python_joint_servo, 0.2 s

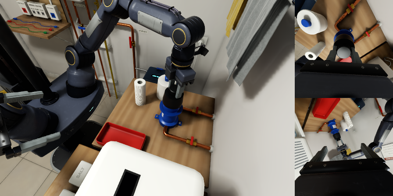R joints 16 -17 -2 118 47 75 99, 333 -166 312, 33 84 -43, -82 48 32, 110. L joints -5 40 18 58 -30 90 -110, 570 158 209, 0 1 -100, 75 -66 -1, 43. Torso joints 474. Camera 641 -250 615, -27 60 -75, 90 43 2
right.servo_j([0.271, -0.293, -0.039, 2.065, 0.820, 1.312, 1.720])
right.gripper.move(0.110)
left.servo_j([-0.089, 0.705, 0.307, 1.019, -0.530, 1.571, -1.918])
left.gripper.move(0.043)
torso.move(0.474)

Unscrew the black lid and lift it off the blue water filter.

left.servo_j([-0.132, 0.693, 0.217, 1.025, -0.476, 1.549, -1.463])
left.gripper.move(0.030)
